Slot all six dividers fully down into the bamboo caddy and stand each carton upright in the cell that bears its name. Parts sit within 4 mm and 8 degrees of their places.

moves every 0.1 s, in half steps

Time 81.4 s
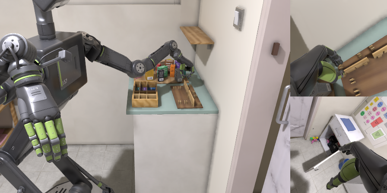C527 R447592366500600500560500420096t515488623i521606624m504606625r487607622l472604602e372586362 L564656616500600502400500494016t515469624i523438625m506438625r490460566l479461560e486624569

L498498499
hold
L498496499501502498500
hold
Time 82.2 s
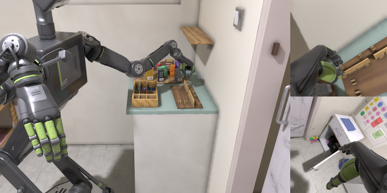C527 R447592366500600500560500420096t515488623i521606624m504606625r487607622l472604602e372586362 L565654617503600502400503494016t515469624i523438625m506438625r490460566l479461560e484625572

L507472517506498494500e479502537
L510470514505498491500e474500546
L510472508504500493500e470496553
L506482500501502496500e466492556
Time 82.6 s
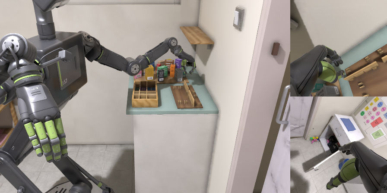C527 R447592366500600500560500420096t515488623i521606624m504606625r487607622l472604602e372586362 L567649620507600506400507494016t515469624i523438625m506438625r490460566l479461560e479625581

L503496492e464492556
L497510489497502501500e464490551
L490520486494502504500e468488546
L485522487494502506500e472486539
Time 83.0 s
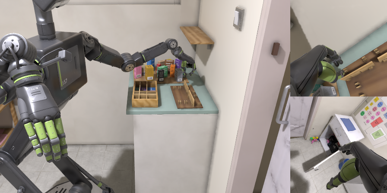C527 R447592366500600500560500420096t515488623i521606624m504606625r487607622l472604602e372586362 L566652617504600504400505495016t515469624i523438625m506438625r490460566l479461560e471623592

L484522490494500506500e479488531
L487516494496500505500e485490520
L492508497497500503500e492494510
hold
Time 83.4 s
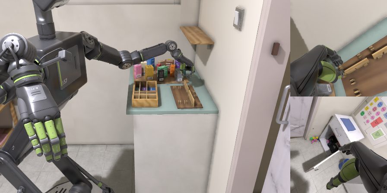C527 R446592366500600500560500420096t515488623i521606624m504606625r487607622l472604602e372586362 L564656617501600501400501494016t515469624i523438625m506438625r490460566l479461560e468621597

hold
hold
Le498494506
L501498498e492482518
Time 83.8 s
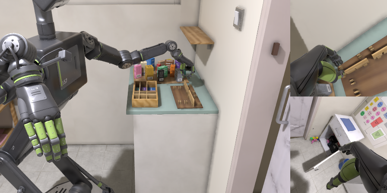C527 R447592366500600500560500420096t515488623i521606624m504606625r487607622l472604602e372586362 L564656616501600501400501495016t515469624i523438625m506438625r490460566l479461560e468620598

Le486472529
L498498499e485468531
L499496497e489464528
Le490466522
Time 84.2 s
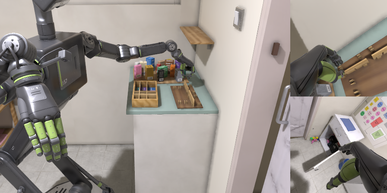C527 R446592366500600500560500420096t515488623i521606624m504606625r487607622l472604602e372586362 L564656616501600501400501495016t515469624i523438625m506438625r490460566l479461560e465613604

Le493466521
Le494466519
L498498499e494464517
Le498470512
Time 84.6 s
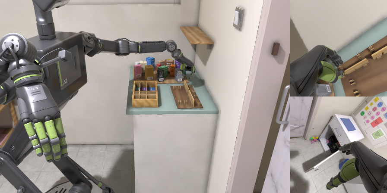C527 R446592366500600500560500420096t515488623i521606624m504606625r487607622l472604602e372586362 L564656616501600502400501494016t515469624i523438625m506438625r490460566l479461560e464606608

Le499470510
Le501470509
Le499472508
L498498499e502474507
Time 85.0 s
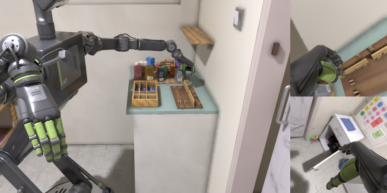C527 R446593366500600500560500420096t515488623i521606624m504606625r487607622l472604602e372586362 L564656616501600502400501494016t515469624i523438625m506438625r490460566l479461560e464600610

L498498499e503476505
L498498499e503478503
Le501480503
L498500499e501480503
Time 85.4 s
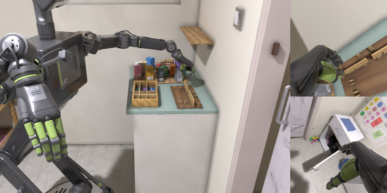C527 R446592366500600500560500420096t515488623i521606624m504606625r487607622l472604602e372586362 L564656617501600502400501495016t515469624i523438625m506438625r490460566l479461560e464595610

Le506480502
hold
hold
hold
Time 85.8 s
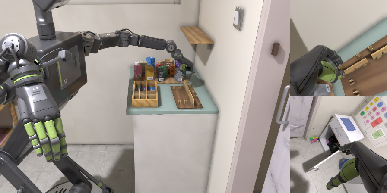C527 R446592366500600500560500420096t515488623i521606624m504606625r487607622l472604602e372586362 L564656617501600502400501495016t515469624i523438625m506438625r490460566l479461560e465592611

L499514497499500502500
L499530497
L501540498499500502500
L501542498
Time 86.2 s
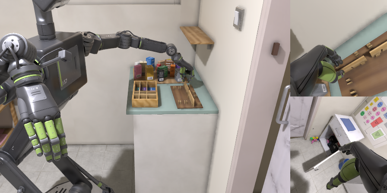C527 R446592366500600500560500420096t515488623i521606624m504606625r487607622l472604602e372586362 L564663616500600501400500495016t515469624i523438625m506438625r490460566l479461560e466594609

L501540498
L498534499
L498520499500500500500
hold
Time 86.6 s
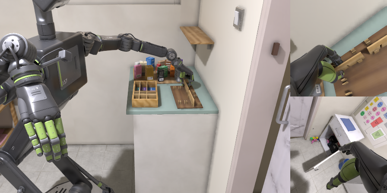C527 R447592366500600500560500420096t515488623i521606624m504606625r487607622l472604602e372586362 L564669616499600501400499495016t515469624i523438625m506438625r490460566l479461560e468598608

hold
hold
Lt501492501i498508500m498508500
hold
Lt501493500i498507500
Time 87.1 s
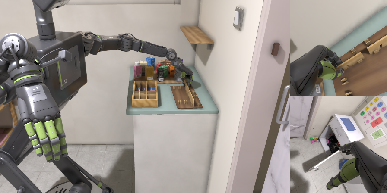C527 R446592366500600500560500420096t515488623i521606624m504606625r487607622l472604602e372586362 L564669616499600501400500495003t515463625i521445625m504444626r490460566l479461560e468598608

Li500502500
Lt500497499i500501500
Lt500496499m500502500
Lt499495498i500502500m500502499
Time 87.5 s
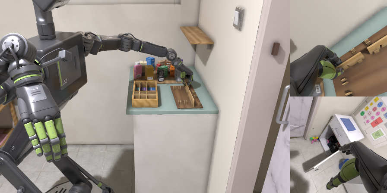C527 R446592366500600500560500420096t515488623i521606624m504606625r487607622l472604602e372586362 L564669616499600501400500495001t515462625i521445626m504445626r490460566l479461560e468598608

Lt499495498m500503499
Lt499494498i499503499m500503498
Lt500494498i499504498m500503498
hold
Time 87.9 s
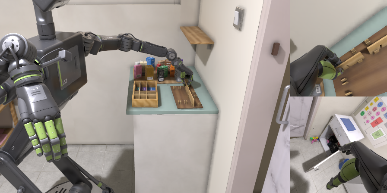C527 R447592366500600500560500420096t515488623i521606624m504606625r487607622l472604602e372586362 L564669616499600501400500495000t515461624i521446625m504446625r490460566l479461560e468598608

hold
L498478499
L499460497500498500500
L494454494500490500500
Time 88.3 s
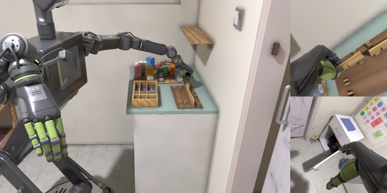C527 R447592366500600500560500420096t515488623i521606624m504606625r487607622l472604602e372586362 L564664616500600501400500493000t515461624i521445625m504446625r490460566l479461560e467596609

L485458487500478500500
L471466486502468501500
L457472483502464501500
L444480485501462498500
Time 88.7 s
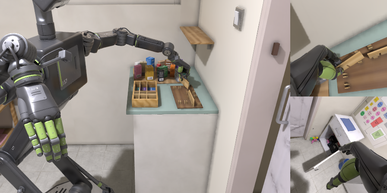C527 R447592366500600500560500420096t515488623i521606624m504606625r487607622l472604602e372586362 L557657613499600502404500470000t515461624i521445625m504446625r490460566l479461560e461591613

L437482485501460498500
L431486485500460500500
L429486487500460500500
L428488488500460500500
